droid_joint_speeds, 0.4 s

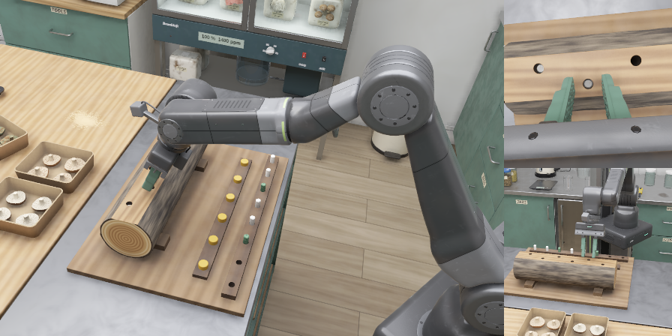R joints 57 45 61 2 51 -4, 390 -610 154, 23 -31 -92, -81 -59 -1, 30. Torso joints 451. Camera 773 69 838, -54 -55 -64, -76 65 9

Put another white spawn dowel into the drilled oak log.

[0.03, -0.28, 0.13, -0.03, 0.14, 0.07, 0.72, 0.000]
